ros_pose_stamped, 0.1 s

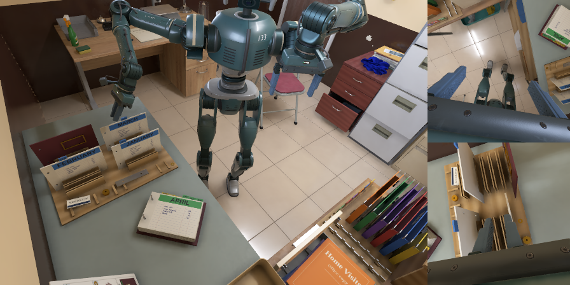R 315 -537 208, 33 -42 -85, -83 -56 -5, 20. L 491 86 490, 0 0 -100, 0 -100 0, 110. Base. Camera 1090 -203 889, -68 8 -73, 4 100 8
right_pose: {position: {x: 0.3146, y: -0.5369, z: 0.2076}, orientation: {x: 0.845, y: -0.458, z: 0.256, w: 0.109}}
right_gripper: {position: 0.0204}
left_pose: {position: {x: 0.4913, y: 0.0864, z: 0.4895}, orientation: {x: 1.000, y: 0.000, z: 0.000, w: 0.000}}
left_gripper: {position: 0.1100}
base: {forward: 0.0000, left: 0.0000, turn_left: 0.000}

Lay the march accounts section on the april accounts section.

right_pose: {position: {x: 0.2976, y: -0.5442, z: 0.2007}, orientation: {x: 0.854, y: -0.449, z: 0.231, w: 0.125}}
left_pose: {position: {x: 0.4917, y: 0.0864, z: 0.4891}, orientation: {x: 1.000, y: 0.000, z: 0.000, w: 0.000}}
base: {forward: 0.0001, left: 0.0001, turn_left: 0.000}
